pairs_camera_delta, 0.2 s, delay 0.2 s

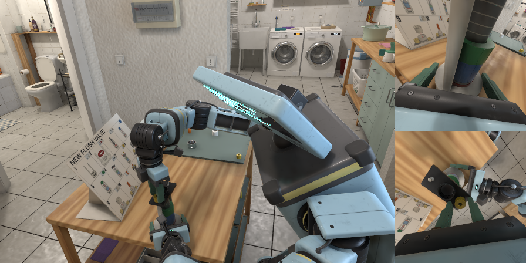R -125 197 816, 6 89 46, 60 34 -73, 36. L -105 321 929, -22 -14 97, 96 -18 20, 99. Base. Camera 1553, -6 -88 -47

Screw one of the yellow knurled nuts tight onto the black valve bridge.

R: position x=+0 y=+1 z=+0 rotation rx=+0.1 ry=-2.3 rz=-1.1 | L: position x=+1 y=+4 z=+2 rotation rx=-0.5 ry=+0.2 rz=+0.0 grip=-11 | base forward=+0 left=+0 turn_left=+0.0
